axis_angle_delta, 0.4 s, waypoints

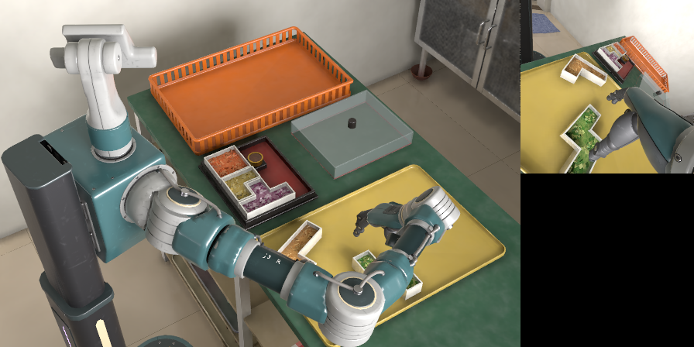R 469 -322 90, 0 1 -100, -2 100 1, 96, tips 15 -12 123, 24 106 124, 7 106 125, -10 40 66, -22 39 59. Base. Camera -368 -899 1338, 46 53 -72, 74 -67 -2

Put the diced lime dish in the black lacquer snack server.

position: 1.0 -6.3 -1.8; rotation: -0.03 -0.04 -1.00 12.1; thumb: 0.0 0.0 0.0; index: 0.0 -0.1 0.1; middle: 0.0 0.0 0.0; ring: 0.0 0.0 0.0; little: 0.0 -0.1 -0.1
base: 0.0 0.0 0.0
